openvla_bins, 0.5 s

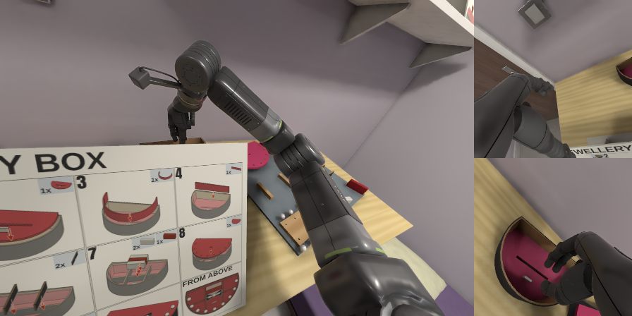R -167 -55 464, -12 85 51, -58 -48 66, 19, tips 15 30 125, 24 64 126, 6 64 126, -10 40 66, -22 39 59. L -273 -140 67, -19 79 59, 59 57 -57, 96, tips 15 12 123, 23 -106 124, 6 -106 125, -10 -40 67, -21 -39 60. Base. Head -38 22. Camera 389, 20 -78 -59

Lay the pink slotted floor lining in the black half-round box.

118 127 143 157 124 152 3 128 135 128 128 119 128 128 119 128 128 128 128 128 128 128 128 128 128 128 128 128 255 128 128 128 128 128 128 128 128 128 128 128 128 128 128 128 128 128 128 128 128
